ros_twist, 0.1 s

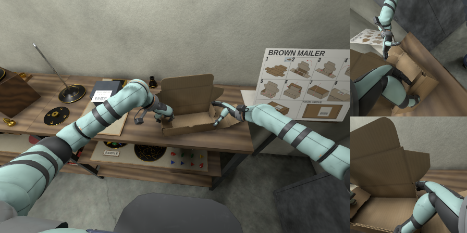R 511 -101 50, -20 81 -55, 98 13 -17, 81, tips 14 -26 94, 20 110 92, 4 107 101. L 460 94 52, 8 10 -99, -26 96 8, 18, tips 13 -17 104, 13 -58 105, 5 -37 59. Base. Head 6 50. Camera 100 8 578, 59 7 -81, 10 -99 -1

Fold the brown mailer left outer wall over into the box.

right_twist: {linear: {x: 0.000, y: 0.000, z: 0.000}, angular: {x: 0.00, y: 0.00, z: 0.00}}
right_gripper: {position: 0.081}
right_thumb: {thumb_x: 0.000, thumb_y: 0.000, thumb_z: 0.000}
right_index: {index_x: 0.000, index_y: 0.000, index_z: 0.000}
right_middle: {middle_x: 0.000, middle_y: 0.000, middle_z: 0.000}
left_twist: {linear: {x: -0.003, y: 0.009, z: -0.003}, angular: {x: 0.00, y: 0.00, z: 0.00}}
left_gripper: {position: 0.004}
left_thumb: {thumb_x: 0.000, thumb_y: -0.015, thumb_z: -0.006}
left_index: {index_x: 0.003, index_y: 0.017, index_z: -0.006}
left_middle: {middle_x: 0.000, middle_y: 0.000, middle_z: -0.012}
cmd_vel: {linear: {x: 0.000, y: 0.000}, angular: {z: 0.00}}
head: {pan: 0.00, tilt: 0.00}
